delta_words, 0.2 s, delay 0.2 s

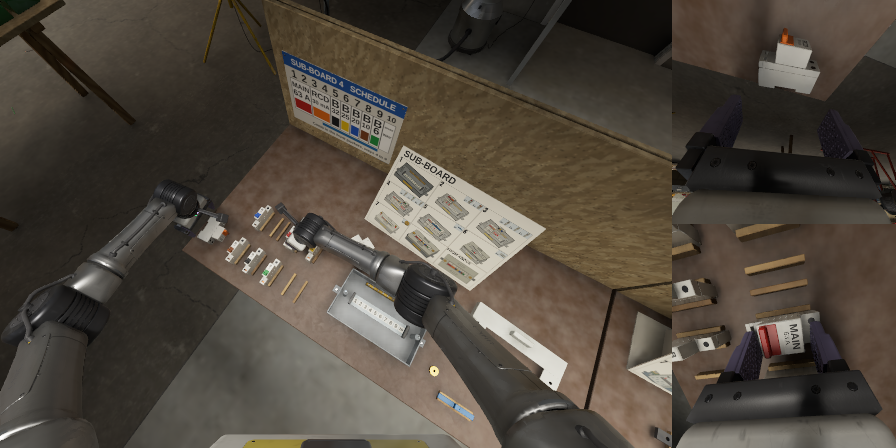R -128 828 278, -36 91 22, 53 1 85, 60. L -433 773 317, -16 98 7, -41 0 -91, 94. Base. Head 0 69. Camera 891, 0 93 36, 100 0 0

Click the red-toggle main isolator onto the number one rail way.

R down 1 tipaway 0 close 30 L right 0 B500500500
